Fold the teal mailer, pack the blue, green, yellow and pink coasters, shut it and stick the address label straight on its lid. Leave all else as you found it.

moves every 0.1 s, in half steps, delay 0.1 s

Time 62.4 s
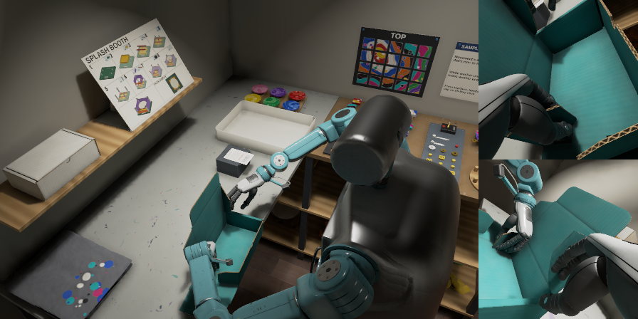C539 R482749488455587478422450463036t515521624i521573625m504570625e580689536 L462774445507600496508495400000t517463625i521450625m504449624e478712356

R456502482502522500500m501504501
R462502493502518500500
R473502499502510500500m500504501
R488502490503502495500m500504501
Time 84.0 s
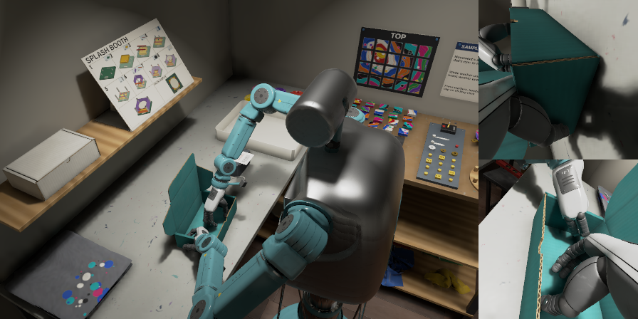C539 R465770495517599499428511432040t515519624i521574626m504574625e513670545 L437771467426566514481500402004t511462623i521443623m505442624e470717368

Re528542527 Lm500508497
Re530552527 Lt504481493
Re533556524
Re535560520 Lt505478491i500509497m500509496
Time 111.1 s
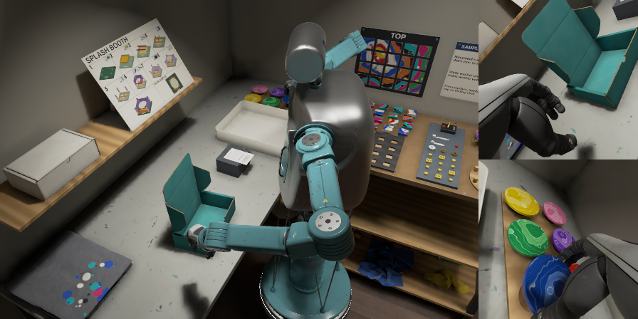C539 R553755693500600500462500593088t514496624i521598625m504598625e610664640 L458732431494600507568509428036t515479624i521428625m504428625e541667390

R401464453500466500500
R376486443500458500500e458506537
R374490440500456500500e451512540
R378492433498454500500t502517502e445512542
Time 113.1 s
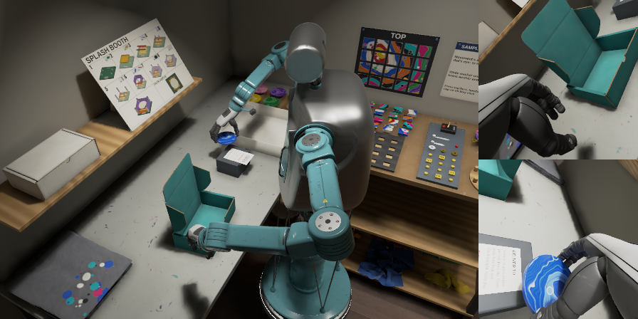C539 R470746592500600501408500460088t515495624i521598625m504598625e539679658 L458732431494600507568509428036t515479624i521428625m504428625e541667390

R502500367498462500500e404526450
R525502371500468500500e416528447
R544502371500472500500e423532440
R556502373498474500500e427534433
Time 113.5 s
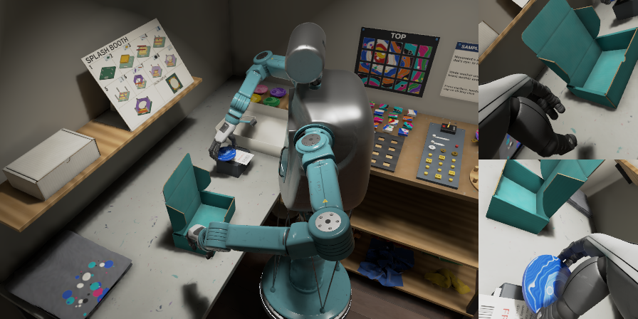C539 R471747564500600501422501437088t515495624i521598625m504598625e518686648 L458732431494600507568509428036t515479624i521428625m504428625e541667390

R556504373498474500500
R540502374498478500500
R520502374500484500500
R491502373
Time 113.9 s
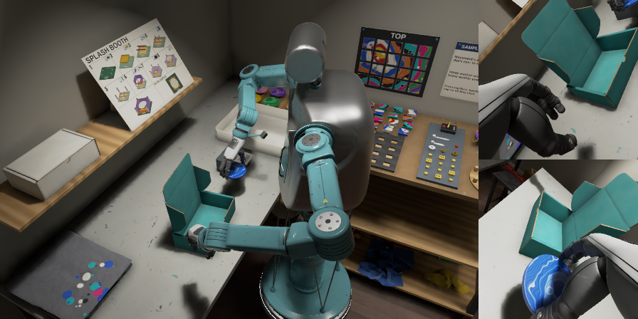C539 R481747537500600500434500425088t515495624i521598625m504598625e502694631 L458732431494600507568509428036t515479624i521428625m504428625e541667390

R464502373e442514375
R444504374498506500500e454506374
R431508381498512502500e469504376
R422516393498520500500e482508381
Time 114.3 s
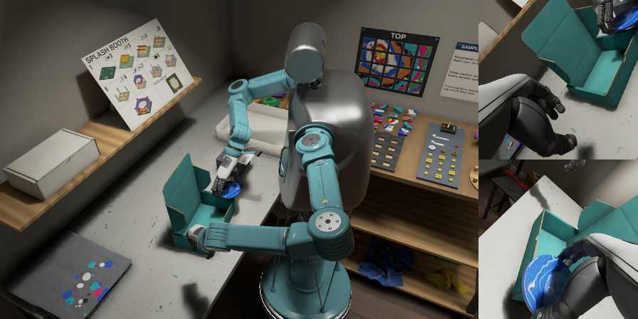C539 R471749508500600501432501426088t515495624i521598625m504598625e489698599 L458732431494600507568509428036t515479624i521428625m504428625e541667390

R416528405498524500500
R427556429498524502500
R444582456498520502500
R465592480498514502500e536558456
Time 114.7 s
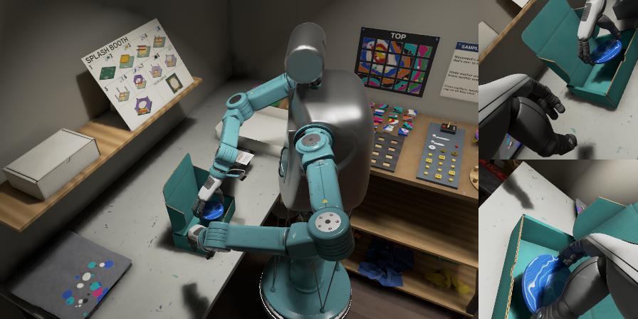C539 R457757493501600501423501437088t515495624i521598625m504598625e488700582 L458732431494600507568509428036t515479624i521428625m504428625e541667390

R479586496498508502500
R490566502
R495544503500502502500
R498522502
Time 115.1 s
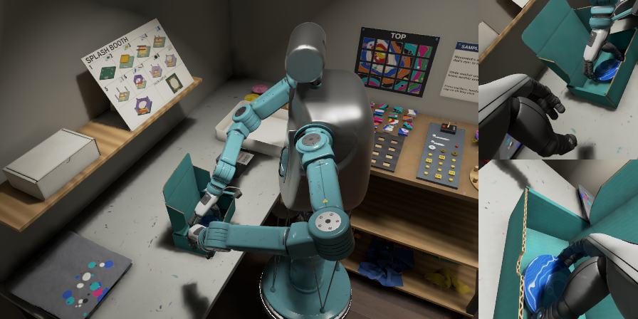C539 R454773491500600500419500441088t515495624i521598625m504598625e495710574 L458732431494600507568509428036t515479624i521428625m504428625e541667390

hold
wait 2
Rt500510501i500493501m500498500
Rt500501500i500499500m500499500
Rt500499500i500501500m500501500
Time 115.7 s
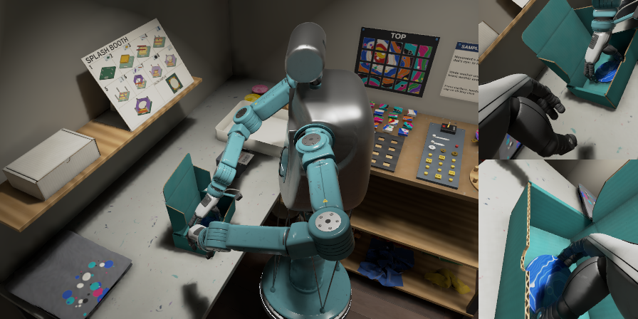C539 R454774491499600500419499441088t515495624i522598625m504598625e495711574 L458732431494600507568509428036t515479624i521428625m504428625e541667390

Rt500498500i500501500m500502500
Rt500498500i500502500m500503500
Rt500498500i500503500m500503500
Rt500494499i500505500m500509501
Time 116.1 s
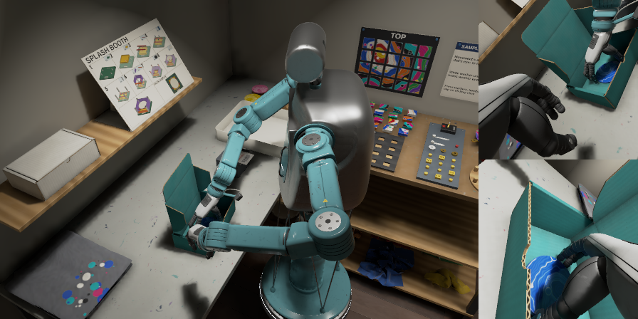C539 R454774491499600500419499441093t515492624i522600624m504600624e495711574 L458732431494600507568509428036t515479624i521428625m504428625e541667390

Rt500496499m500509501
Ri499503500m500509501
Rm500506500
hold
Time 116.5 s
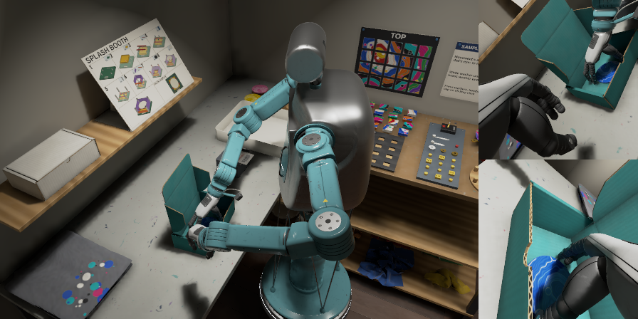C539 R454774491499600500419499441096t515488623i521606624m504608626e495711574 L458732431494600507568509428036t515479624i521428625m504428625e541667390

Rm500502500
hold
Rm500499500
Rm500498500
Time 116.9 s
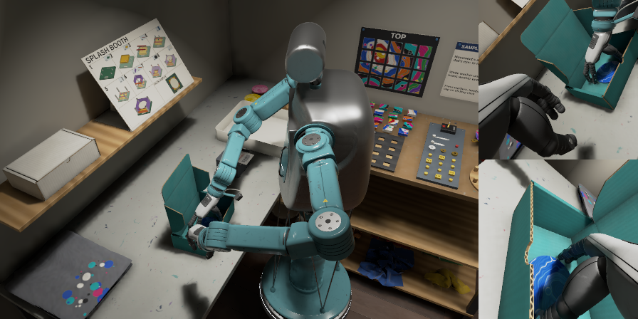C539 R454774491499600500419499441096t515488623i521605625m504611625e495711574 L458732431494600507568509428036t515479624i521428625m504428625e541667390

Rm500497500
Rm500497500
Rm500496500
hold
Rm500496501
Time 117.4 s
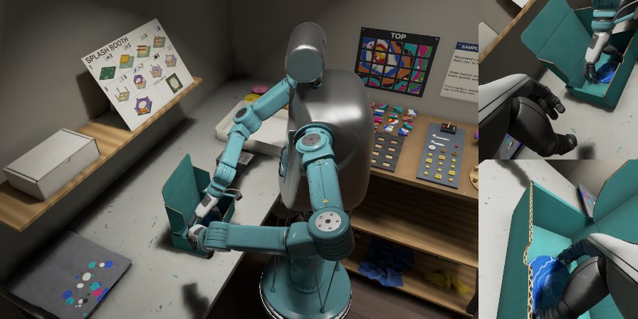C539 R453774491499600500419499441096t515488623i521605625m504609625e495711574 L458732431494600507568509428036t515479624i521428625m504428625e541667390

Rm500496501
hold
hold
Rm500497501
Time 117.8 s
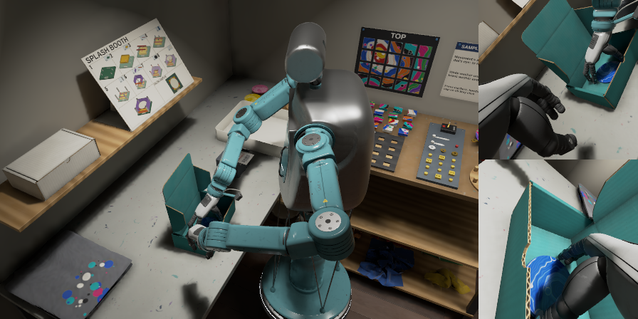C539 R453774491499600500419499441096t515488623i521605625m504607625e495711574 L458732431494600507568509428036t515479624i521428625m504428625e541667390

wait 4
Rm499498501
hold
hold
Rm500499500
hold
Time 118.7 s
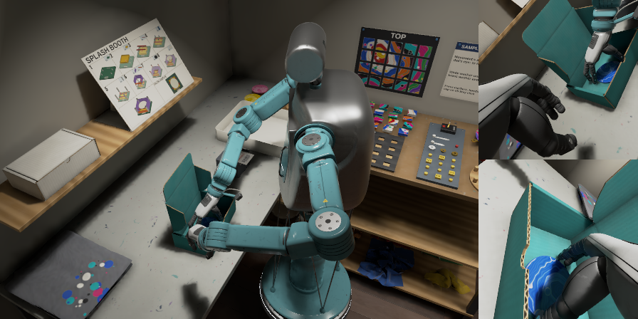C539 R453774491499600500419499441096t515488623i521605625m503605626e495711574 L458732431494600507568509428036t515479624i521428625m504428625e541667390

Rm501500500
hold
hold
Rm500501500
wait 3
Rm500500501
hold
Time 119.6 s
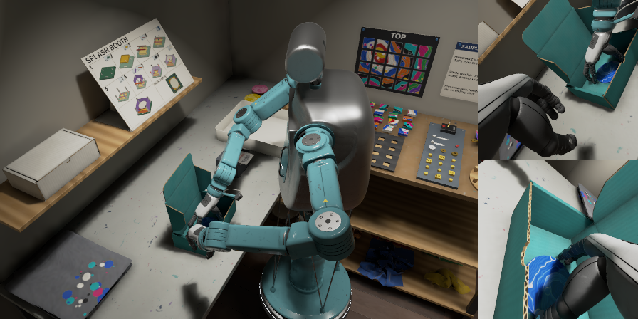C539 R454774491499600500419499441096t515488623i521605625m504607625e495711574 L458732431494600507568509428036t515479624i521428625m504428625e541667390

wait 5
Rm500498500
hold
hold
hold
hold
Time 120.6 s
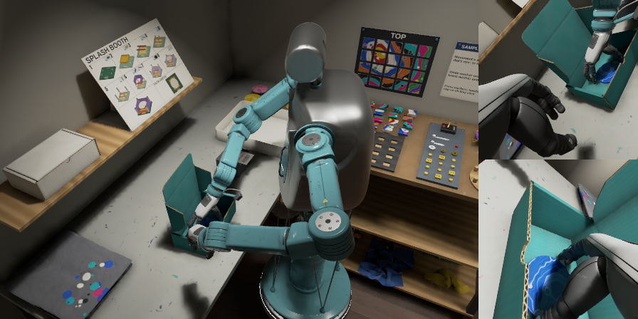C539 R453774491499600500419499441096t515488623i521605625m504607625e495711574 L458732431494600507568509428036t515479624i521428625m504428625e541667390

R500488500
R500458500
R507424503500496498500
R518398511500490500500m500501500e470458535
R538398527500484500500e470458555
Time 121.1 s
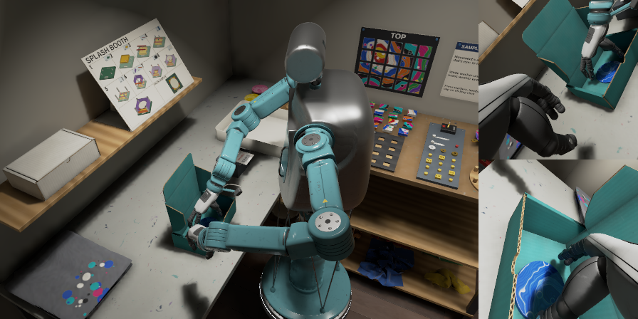C539 R454766491500600500420500440096t515488623i521605625m504606625e493708576 L458732431494600507568509428036t515479624i521428625m504428625e541667390

R564426555500478500500e482472581
R580456582502476498500
R584474602502478498500
R576486613500482498500
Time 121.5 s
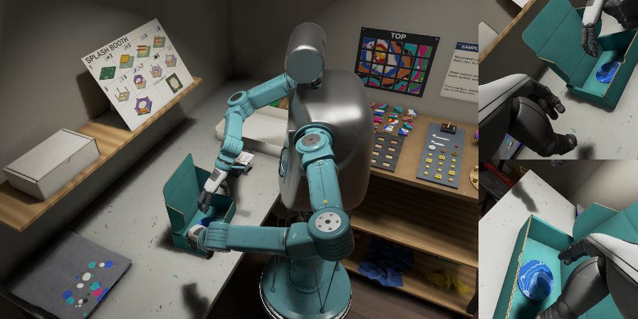C539 R466750502499600500429499430096t515488623i521605625m504606626e490702592 L458732431494600507568509428036t515479624i521428625m504428625e541667390

R567494621500488498500e536490627
R552498626
R530498629502502498500
R504500630502510498500
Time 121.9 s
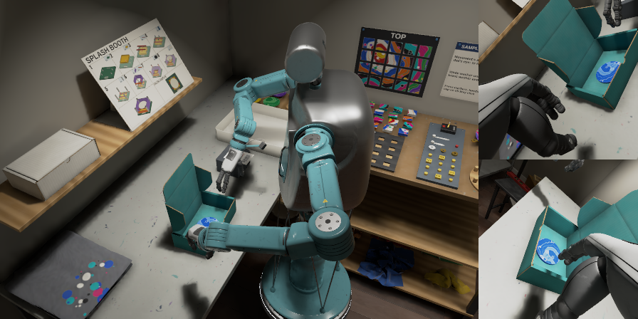C539 R480747526499600499435499424096t515488623i521605625m504606626e497701619 L458732431494600507568509428036t515479624i521428625m504428625e541667390

R475498629502518500500
R454498627502522500500e569454590
R444498627502526500500
R448498629500528498500
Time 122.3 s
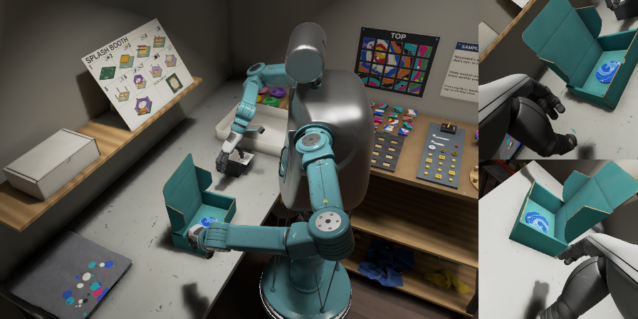C539 R476747553499600500427499431096t515488623i521605625m504606626e512694641 L458732431494600507568509428036t515479624i521428625m504428625e541667390

R463498630500532498500
R482498632500538500500
R504500634502544500500
R521500635502546500500
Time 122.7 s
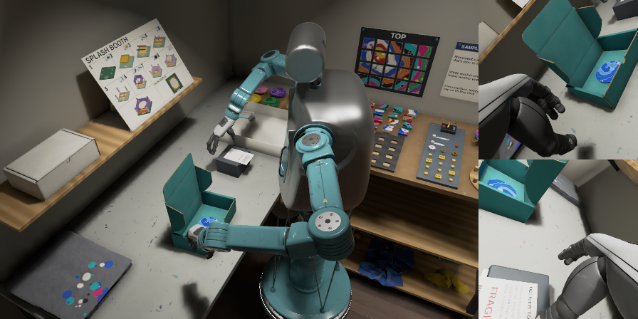C539 R468746580500600499413500450096t515488623i521605625m504606626e529686653 L458732431494600507568509428036t515479624i521428625m504428625e541667390

R527500635500548500500
R527500637500550502500
R529500635502550500500
R529502635502548500500
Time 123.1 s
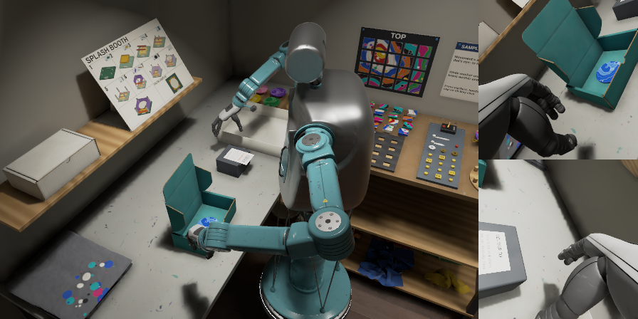C539 R474746609500600499401500483096t515488623i521605625m504606626e550677660 L458732431494600507568509428036t515479624i521428625m504428625e541667390

R527502635500548500500
R533500634500550500500
R546502629502550500500e564468495
R561502622502548500500
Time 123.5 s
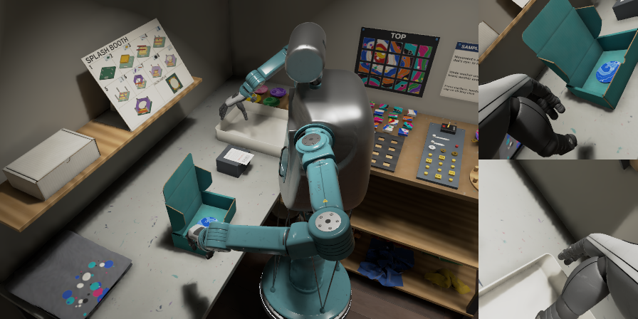C539 R480746637500600499402500518096t515488623i521605625m504606626e565668661 L458732431494600507568509428036t515479624i521428625m504428625e541667390

R574504614500548500500
R583506610500550500500
R585506609500550500500
R585506609502548500500
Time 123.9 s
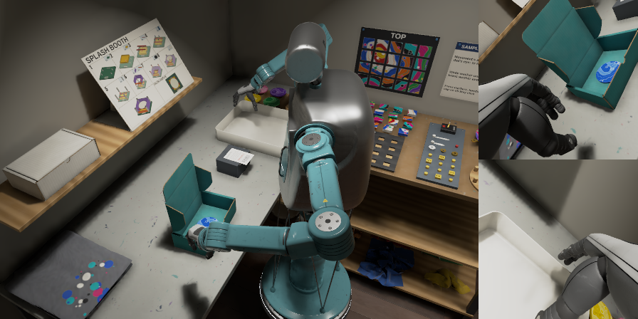C539 R495747662499600500415500552096t515488623i521605625m504606626e579661658 L458732431494600507568509428036t515479624i521428625m504428625e541667390

R585506609502548498500
R587506609500548498500e532490485
R587504609500548500500
R580510602502546500500
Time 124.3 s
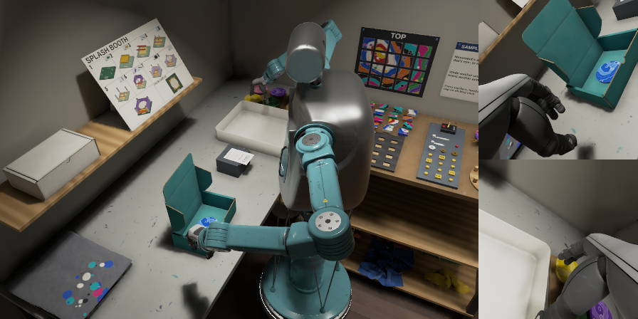C539 R513748685500600499438500578096t515488623i521605625m504606626e587657654 L458732431494600507568509428036t515479624i521428625m504428625e541667390

R569526588502540500500
R549542564500528500500
R523554532500514500500
R506548509
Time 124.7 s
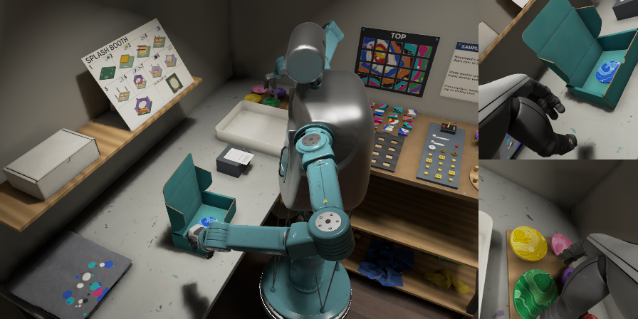C539 R528753703499600499462500593096t515488623i521605625m504606626e587659654 L458732431494600507568509428036t515479624i521428625m504428625e541667390

R500526498
R500508498
hold
hold
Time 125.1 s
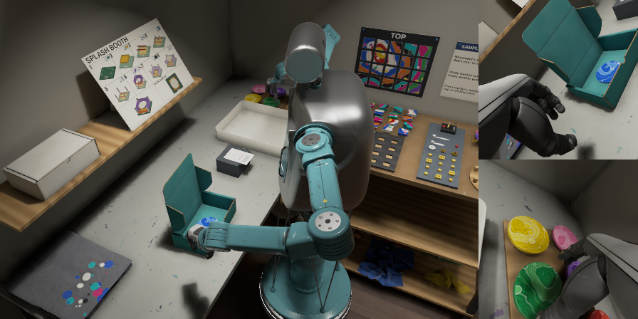C539 R529760704500600500464500593096t515488623i521605625m504606626e585662656 L458732431494600507568509428036t515479624i521428625m504428625e541667390

hold
hold
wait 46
R498516500
R498534498
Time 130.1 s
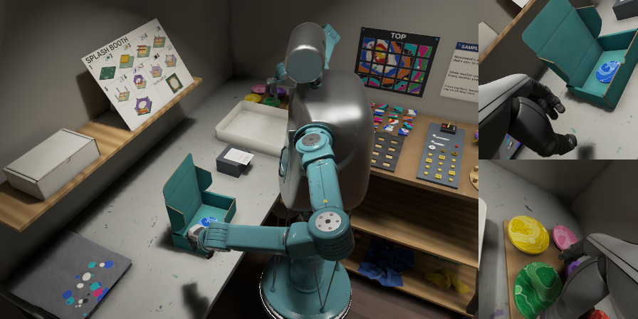C539 R529761704500600500464500593096t515488623i521605625m504606626e584662656 L458732431494600507568509428036t515479624i521428625m504428625e541667390

R498540498
R500532500
R500518500
R500506500
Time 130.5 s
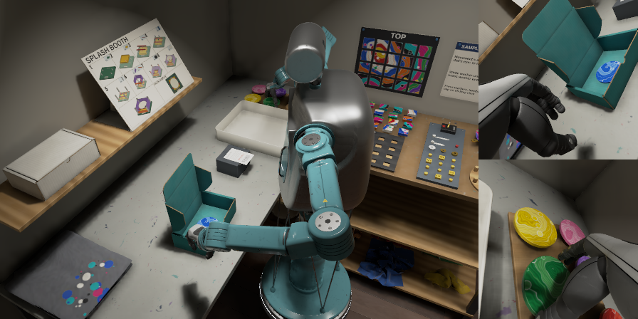C539 R529767704500600500464500593096t515488623i521605625m504606626e581665657 L458732431494600507568509428036t515479624i521428625m504428625e541667390

hold
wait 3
Rt500509502i500497501m500497500
Rt500515502i500491501m500492500
Rt500517502i500488501m500488500
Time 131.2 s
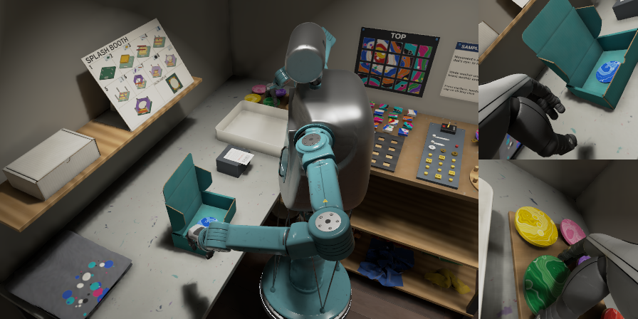C539 R528768704500600500464500593096t515492624i521603625m504605625e581666658 L458732431494600507568509428036t515479624i521428625m504428625e541667390

Rt500507501i500494501m500488500
Rt500503501i500499501m500501500
Rt500510501i500497501m500501500
Rt500516502i500493501m500499500
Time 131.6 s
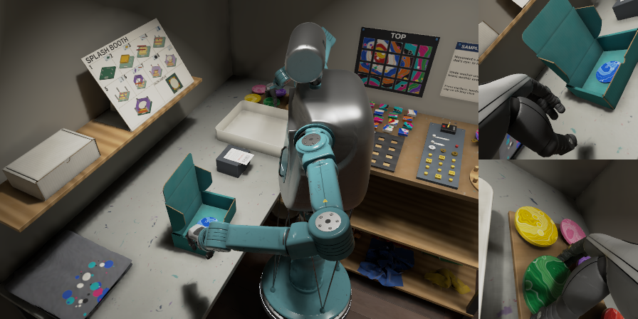C539 R529768704500600500464500593090t515495624i521600626m504600625e581666658 L458732431494600507568509428036t515479624i521428625m504428625e541667390

Rt500516501i500491501m500496500
Ri500490502m500494500
hold
Rt501514501i499490502
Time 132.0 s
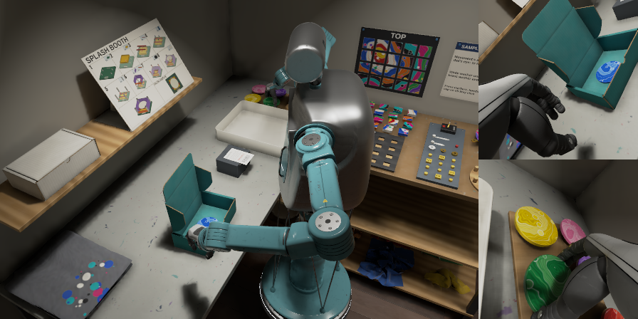C539 R529768704500600500464500593088t515498624i521600625m504600625e581666658 L458732431494600507568509428036t515479624i521428625m504428625e541667390

hold
R500494500
R500472500
R500442498
